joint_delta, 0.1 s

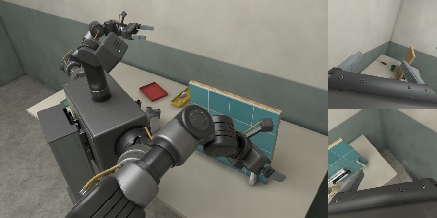R joints 46 137 -13 142 -51 19 -33, 314 -481 492, 67 -10 -73, -13 -99 1, 110. L joints -8 75 47 103 -51 38 -101, 477 489 495, 67 -73 -7, -74 -68 1, 110. Torso joints 773. Base. Camera -128 -815 1081, 35 71 -61, 86 -50 -9

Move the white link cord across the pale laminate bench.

R499501501500500500501500 L491495478501515493464494
